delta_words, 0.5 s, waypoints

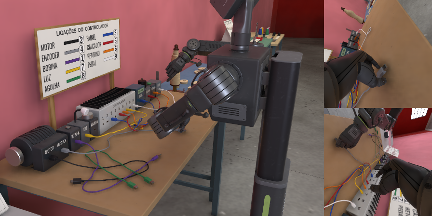R 46 428 1673, -55 81 18, -30 0 -95, 14, tips 12 21 104, 13 58 105, 6 36 62, -8 34 55, -18 33 50. L 105 638 1535, -29 96 1, 4 3 -100, 19, tips 13 -18 104, 13 -61 105, 5 -37 62, -8 -34 55, -18 -33 50. Base. Camera 652, 1 33 94, 100 -2 0

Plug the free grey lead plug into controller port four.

R right 0 open 1t500500500i500499500m500500500r500500500l501500499 L right 0 tipaway 0 close 9t500493500i500506500m500500500r500500500l500500500 B500500500
